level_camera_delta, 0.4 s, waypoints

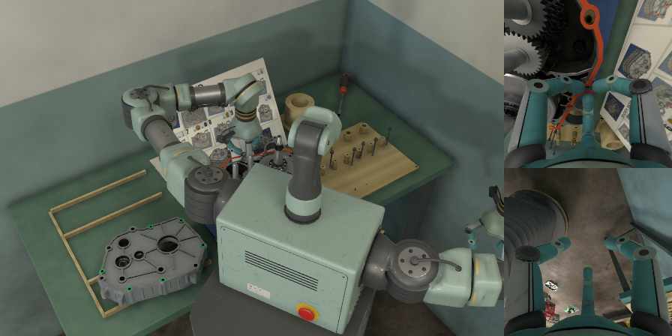R 575 1107 839, 0 100 0, 86 0 -51, 60, tips 0 -38 147, 32 19 147, -33 19 146. L -16 1159 1227, -2 100 0, -96 -1 29, 14, tips 0 16 132, 12 -7 132, -13 -7 132. Base. Camera 1295, 0 70 71, 100 0 0

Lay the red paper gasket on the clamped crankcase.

R500500500500500500499t500501500i500500500m500500500 L501505500500500500486t500498499i498503498m503502498
